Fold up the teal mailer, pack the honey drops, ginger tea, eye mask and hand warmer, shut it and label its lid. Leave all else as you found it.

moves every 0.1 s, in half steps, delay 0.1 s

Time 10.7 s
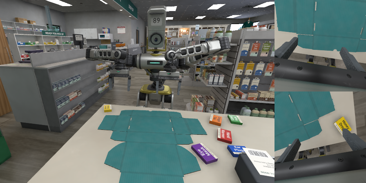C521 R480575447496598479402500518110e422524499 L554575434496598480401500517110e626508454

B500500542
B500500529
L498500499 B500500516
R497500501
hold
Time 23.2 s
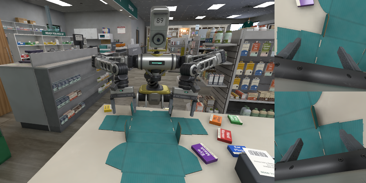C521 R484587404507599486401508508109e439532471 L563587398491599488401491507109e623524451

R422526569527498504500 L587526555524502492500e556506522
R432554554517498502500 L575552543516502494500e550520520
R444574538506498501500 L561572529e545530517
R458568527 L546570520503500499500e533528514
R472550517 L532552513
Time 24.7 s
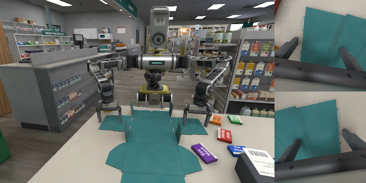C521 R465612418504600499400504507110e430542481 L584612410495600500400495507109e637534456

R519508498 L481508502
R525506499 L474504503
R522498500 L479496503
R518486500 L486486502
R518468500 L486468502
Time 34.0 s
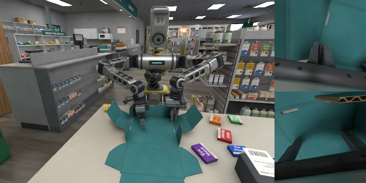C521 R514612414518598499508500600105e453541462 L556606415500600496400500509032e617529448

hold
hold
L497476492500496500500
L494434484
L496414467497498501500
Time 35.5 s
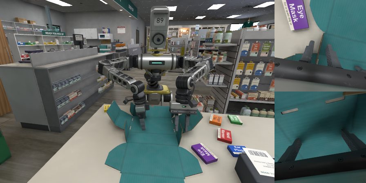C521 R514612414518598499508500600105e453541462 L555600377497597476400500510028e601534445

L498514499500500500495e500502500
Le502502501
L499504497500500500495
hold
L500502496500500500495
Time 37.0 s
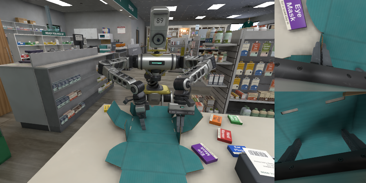C521 R515612414518598499507500600105e453541462 L553600379496593464400499509003e606532445

R494534504 L509486537471500501504
L506492547
L500498555
L497508561508504497504e516484508
L496522563519506498500e509490504
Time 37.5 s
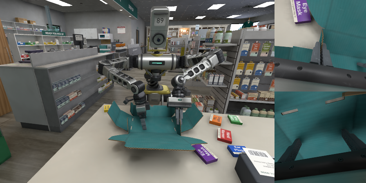C521 R515612414518598499505500600105e453541462 L556597390496584446400500507003e617524449

L497534561530504497500
L495544556535504497500
L494548548533504496500
L495548538525504499500
L494542526513506500500
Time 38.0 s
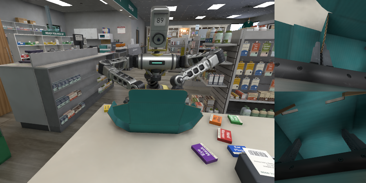C521 R515612414518598499505500600105e453541462 L556603402498594465400500507003e618524449

L492534516
hold
hold
hold
R489490504 L495516502506504501490
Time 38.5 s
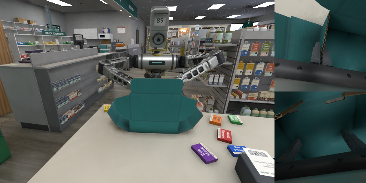C521 R515612414518598499505500600105e453541462 L556606405498594467400501508003e618526449

R487448505498504504497
R490408506495502502500 L497512501
R489396514496500505495
R477402525494500508500
R467414535491500509492
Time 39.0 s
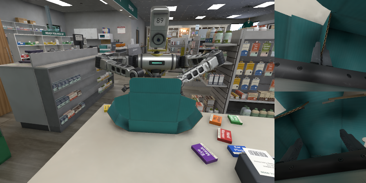C521 R512593417515599496506503600097e449533464 L556606405497595468400500509002e618526449

R458438546488500512500
R452464554485500513492
R449498555484500515500e453482546
R453528551487500514500e460494541
R467542535493500510500
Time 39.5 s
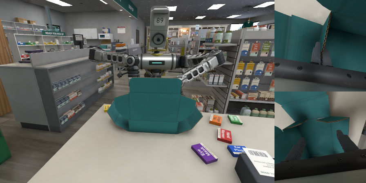C521 R498583433502598481505519598081e435523478 L556606405497595468400500509002e618526449

R483542516497500505500
R493538497498500504500
R497530483
R500514469
R498506459500500500493
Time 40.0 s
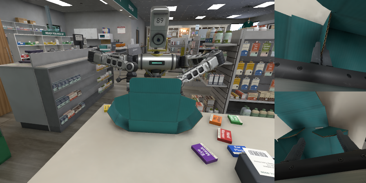C521 R496590432499598480504521598081e434526478 L556606405497595468400500510002e618526449

R498508454
R497512456498500499493
R498518459503500499500
R499520462507500499495
R499524466513500500500
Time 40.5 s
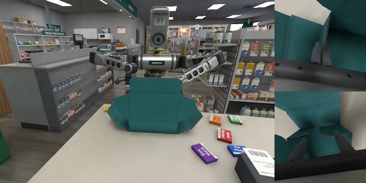C521 R495591421499599483504517598065e438527473 L556606405497595468400500509002e618526449

R500526469518500500500
R500530473521500499500
R501530480519500498500 L498512504502500501528
R500528487512500499500
L497510501504502500500
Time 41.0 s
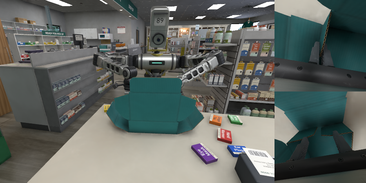C521 R495594416500600498504502600063e445530467 L556607405497595468400500509030e618527449

L499504497
L499496497
L499458497
L502418496e511452514
L512400497
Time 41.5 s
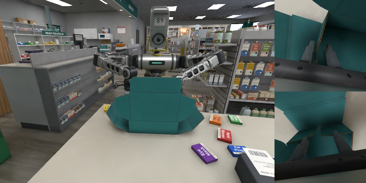C521 R495594415500600498504502600063e445530467 L556598405497595469400500510030e619522450

L528404498500498500503
L550422497
L572440497500498500500
L593468496498496499500e572488544
L606492496498496499505e577500548
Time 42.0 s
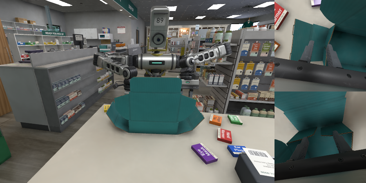C521 R495594415500600498504502600063e445530467 L572578406497594467400500508033e635514460

L611502496498496499500e578514551
L607510498498496499500e571520552
L584534496
L557560496500498500500
L533566496
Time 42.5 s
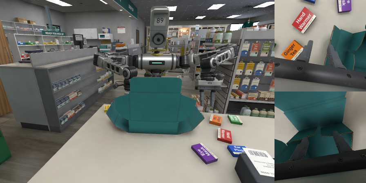C521 R495594415500600498504502600063e445530467 L596583406498594465400499505038e650518470

L515556496
L504534497
hold
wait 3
L498504495
L497504492
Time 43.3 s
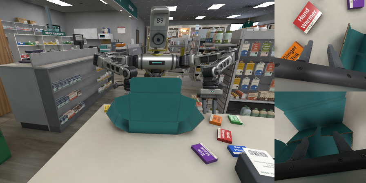C521 R495594415500600498504502600063e445530467 L599592406498594465400500505038e652524471

hold
L498504495
hold
hold
L482510491
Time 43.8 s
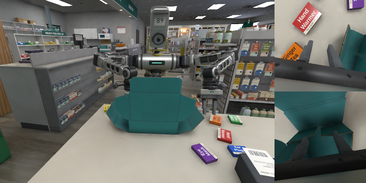C521 R495594415500600498504502600063e445530467 L599592405498594465400500505038e652524471

L460514487500500500517
L431504491500500504500e461490466
L412490498501500512519e458486467
L422482500503502517500e476490482
L440480500503502521500
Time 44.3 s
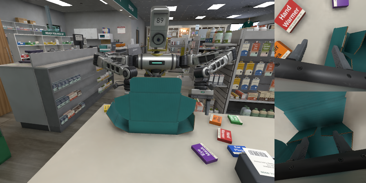C521 R495594415500600498504502600063e445530467 L583591404492594466400494505065e645522464

L445482500501500525500
L436488500502500528500
L427500500501500529500
L420510501501500529500
L422518500501500529500e484518483
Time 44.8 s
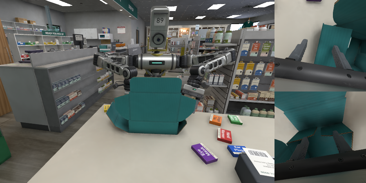C521 R495594415500600498504502600064e445530467 L563588405467588467406466505065e641525460

L431522500501502525500
L447524499501502507500
L459524498502500487500
L472528498500500471500
L486532498499500460500
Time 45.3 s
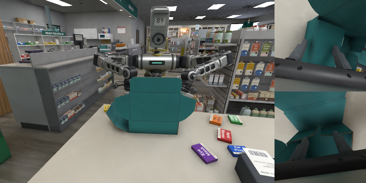C521 R495594415500600498504502600063e445530467 L550593406463587467407463505065e634527455

L496536498498500459500
L504538497499500462491e436486480
L506536496500500469500e445492485
L508534497499500475481e457502488
L511536496500500487500e477506493
